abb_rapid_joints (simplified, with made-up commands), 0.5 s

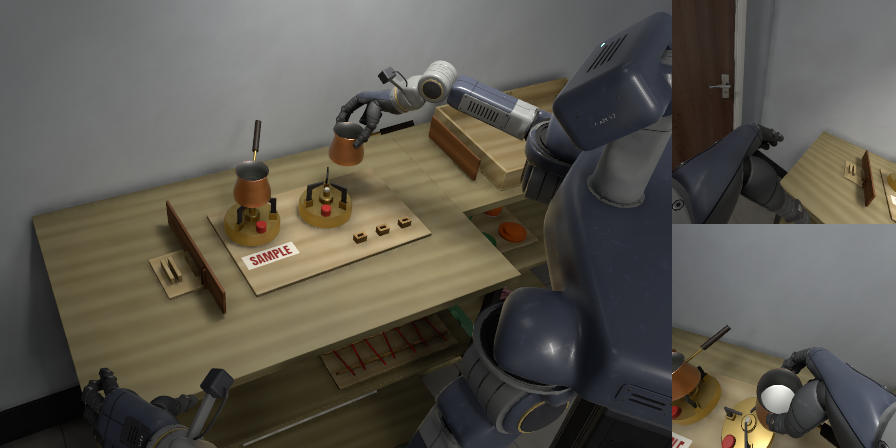R joints 93 70 -81 92 67 -52 49, 508 -477 194, 35 40 -85, 74 -67 -1, 56, tips 15 13 124, 24 84 126, 6 84 125, -10 43 56, -22 42 51. L joints 42 32 -2 99 60 -89 10, 521 310 269, 31 -72 -62, -95 -24 -20, 96, tips 15 12 123, 21 -106 124, 4 -106 125, -13 -107 122, -28 -104 102. Torso joints 577. Base. Camera 160 736 1052, 21 -72 -67, -93 -35 8
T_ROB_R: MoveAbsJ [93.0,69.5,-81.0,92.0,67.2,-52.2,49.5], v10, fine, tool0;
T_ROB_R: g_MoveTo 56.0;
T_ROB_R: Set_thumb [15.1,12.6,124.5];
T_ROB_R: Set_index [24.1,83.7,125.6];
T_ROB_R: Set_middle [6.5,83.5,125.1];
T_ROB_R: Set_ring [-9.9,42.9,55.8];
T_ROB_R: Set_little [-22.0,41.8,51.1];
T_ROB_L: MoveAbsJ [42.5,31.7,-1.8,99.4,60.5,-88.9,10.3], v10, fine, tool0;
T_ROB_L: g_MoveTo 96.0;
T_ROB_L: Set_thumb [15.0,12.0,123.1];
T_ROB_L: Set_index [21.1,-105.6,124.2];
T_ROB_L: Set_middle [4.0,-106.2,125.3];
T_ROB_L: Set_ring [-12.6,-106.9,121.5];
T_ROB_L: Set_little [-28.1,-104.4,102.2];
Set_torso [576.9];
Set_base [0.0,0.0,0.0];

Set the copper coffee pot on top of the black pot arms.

T_ROB_R: MoveAbsJ [80.8,69.3,-72.6,71.8,98.7,-65.0,-2.0], v200, fine, tool0;
T_ROB_R: g_MoveTo 41.1;
T_ROB_R: Set_thumb [16.0,24.6,123.4];
T_ROB_R: Set_index [22.9,77.0,125.4];
T_ROB_R: Set_middle [6.3,77.2,124.1];
T_ROB_R: Set_ring [-9.9,43.1,55.6];
T_ROB_R: Set_little [-21.3,41.0,51.1];
Set_base [0.1,0.0,0.0];
